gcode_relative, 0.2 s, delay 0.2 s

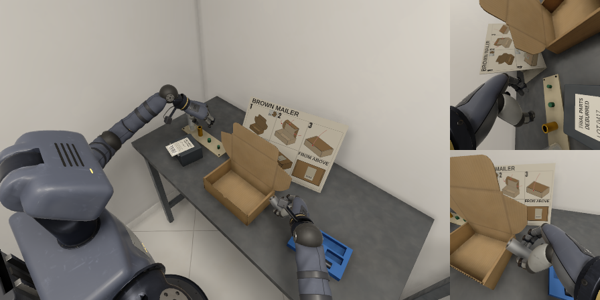R 548 -187 119, 1 63 -78, 100 4 5, 25, tips 15 27 124, 23 67 125, 6 67 125, -10 43 56, -22 42 51. L 638 313 163, 37 21 -91, -50 87 0, 44, tips 15 -17 124, 24 -76 125, 6 -77 125, -10 -40 66, -22 -39 60. Base. Camera 99 -370 865, 49 50 -71, 70 -71 -1

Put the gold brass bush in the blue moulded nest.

T1 G91 G1 X5.1 Y-36.5 Z-13.6 A-8.3 B0.2 C0.3 S10.3
T2 G91 G1 X17.0 Y34.0 Z-26.7 A0.3 B0.0 C4.3 S44.5
